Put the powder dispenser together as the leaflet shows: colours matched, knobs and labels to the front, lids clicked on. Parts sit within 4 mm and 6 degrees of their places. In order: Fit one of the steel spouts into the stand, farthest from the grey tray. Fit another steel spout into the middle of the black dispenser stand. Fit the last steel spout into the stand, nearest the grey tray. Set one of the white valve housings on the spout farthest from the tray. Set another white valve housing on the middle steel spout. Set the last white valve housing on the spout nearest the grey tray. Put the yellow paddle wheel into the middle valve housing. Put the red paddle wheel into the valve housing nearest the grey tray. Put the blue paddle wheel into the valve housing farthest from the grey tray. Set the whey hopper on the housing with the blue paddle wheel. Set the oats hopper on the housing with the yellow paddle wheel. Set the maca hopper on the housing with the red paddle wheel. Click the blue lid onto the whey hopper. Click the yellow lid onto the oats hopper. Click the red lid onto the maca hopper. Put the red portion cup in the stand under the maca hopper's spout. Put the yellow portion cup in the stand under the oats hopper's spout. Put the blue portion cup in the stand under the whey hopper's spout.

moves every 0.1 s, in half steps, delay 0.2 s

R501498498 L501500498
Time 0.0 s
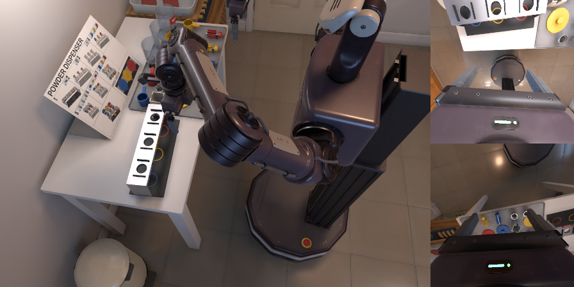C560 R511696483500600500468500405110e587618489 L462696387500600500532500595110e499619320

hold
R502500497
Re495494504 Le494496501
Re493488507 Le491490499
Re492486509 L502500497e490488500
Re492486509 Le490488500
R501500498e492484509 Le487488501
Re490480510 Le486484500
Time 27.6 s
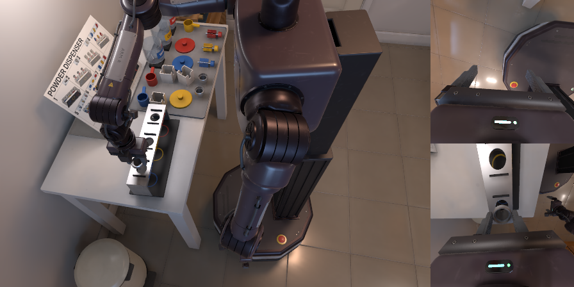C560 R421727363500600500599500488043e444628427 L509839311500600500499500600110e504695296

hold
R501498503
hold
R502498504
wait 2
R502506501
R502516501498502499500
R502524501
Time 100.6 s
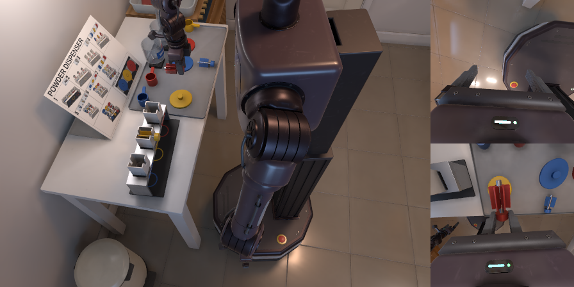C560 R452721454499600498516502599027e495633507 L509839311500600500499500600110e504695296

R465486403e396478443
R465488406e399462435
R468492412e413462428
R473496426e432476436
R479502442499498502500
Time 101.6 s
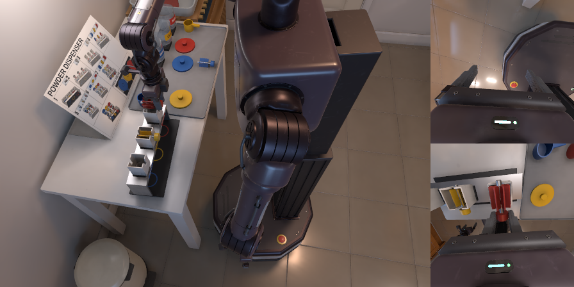C560 R437720416499600497514503599027e460627483 L509839311500600500499500600110e504695296

R503498499
hold
hold
hold
R503498502
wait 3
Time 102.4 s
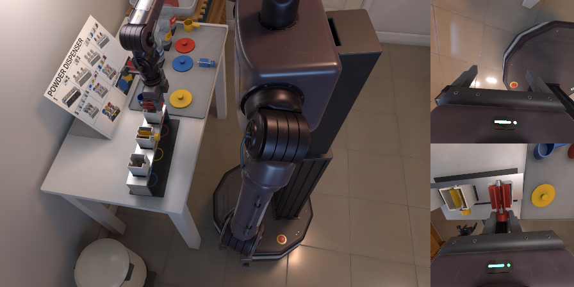C560 R437720416499600497514503599027e461627483 L509839311500600500499500600110e504695296

R504504501498500499500
R506512502
R506518502
R503520499500500500500
R503522499
R503524499
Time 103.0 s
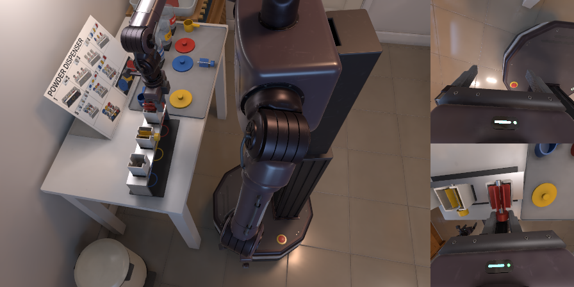C560 R438723416500600496514504599027e461629483 L509839311500600500499500600110e504695296

R502524501
R502522501
R502518501
R502514501
hold
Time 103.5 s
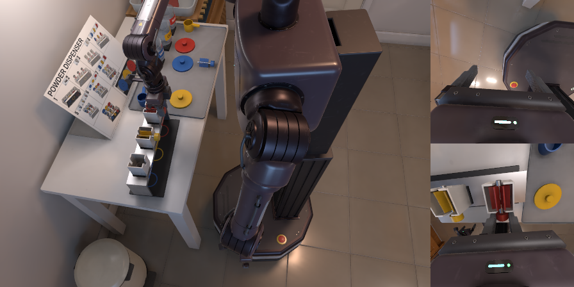C560 R438730416500600496514503599027e460632483 L509839311500600500499500600110e504695296

hold
hold
R502500501500500500518
hold
hold
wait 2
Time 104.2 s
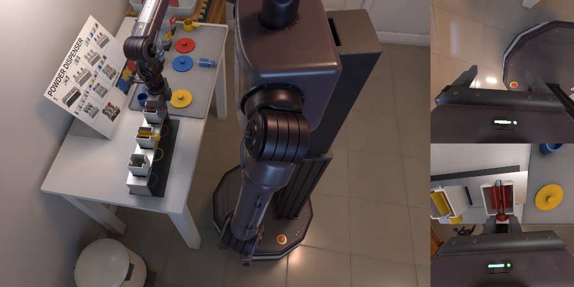C560 R438731416500600496514504599039e460633482 L509839311500600500499500600110e504695296

hold
R503496499
R503488499
R503478502
R504462508
R509448516
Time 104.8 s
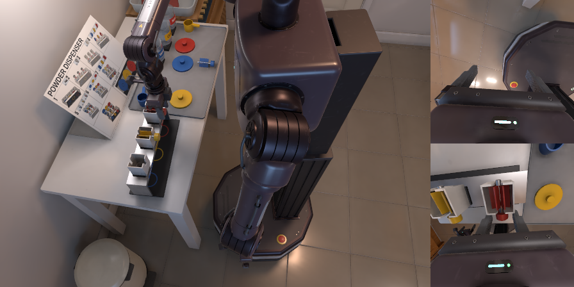C560 R438730416500600496514504599045e461632483 L509839311500600500499500600110e504695296

R522448542501502498500e533472540
R538460572e560474561
R545482589
R549502594500502500500
R548514596502502501500
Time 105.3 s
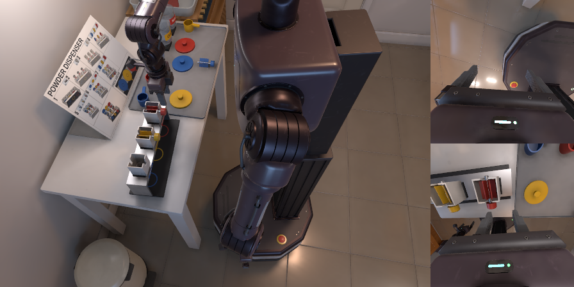C560 R444718428500600497515503599045e474626496 L509839311500600500499500600110e504695296

R549522594503502499500
R549526592
R547530591
R547534591503502499500
R545538589
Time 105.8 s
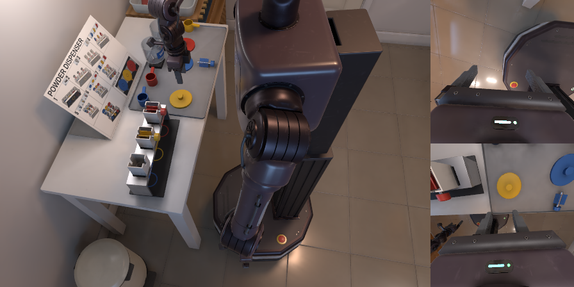C560 R457724455500600498516502599045e504629510 L509839311500600500499500600110e504695296

R545540587
R545542587502502501500e582500498
R543544585e569500494
R542546584500502500500e555500494
R543546583501502498500e538498494
